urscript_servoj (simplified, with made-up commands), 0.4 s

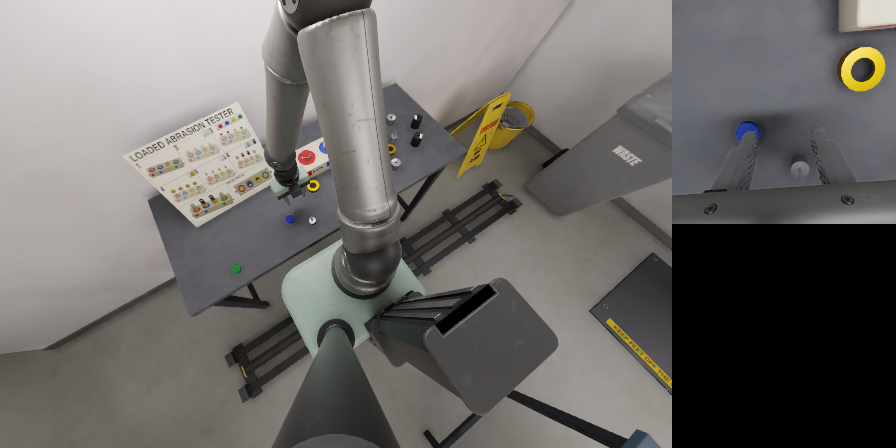R joints 14 28 23 140 -38 17 44, 362 43 81, 0 0 -100, 1 -100 0, 47. Torso joints 534. Base. Camera -20 120 754, 31 -20 -93, -53 -85 0
servoj([0.2391, 0.4874, 0.4075, 2.4444, -0.6691, 0.3049, 0.7645])
rq_move(146)
set_torso([0.534])
set_base([0.000, 0.000, 0.0000])

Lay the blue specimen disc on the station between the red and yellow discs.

servoj([0.0215, 0.5047, 0.3180, 2.4750, -0.6960, 0.2354, 0.9344])
